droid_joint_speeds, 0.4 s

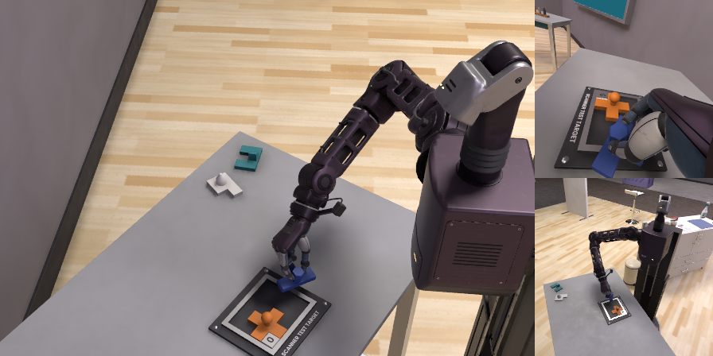R joints 30 71 -73 117 85 -20 -5, 327 -145 73, -22 39 -90, 78 62 8, 10, tips 12 23 104, 14 53 105, 5 38 53, -8 36 47, -19 35 42. Torso joints 796. Base. Camera 280 821 1282, 8 -72 -69, -99 -10 -1

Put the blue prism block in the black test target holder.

[0.19, -0.35, 0.02, -0.20, 0.38, -0.58, -0.71, 1.00, 0.000, 0.000, 0.000, 0.000, 0.000, 0.000, 0.000, 0.000, 0.000, 0.000, 0.000, 0.000, 0.000, 0.000, 0.000, 0.000, 0.000, 0.000, 0.000]
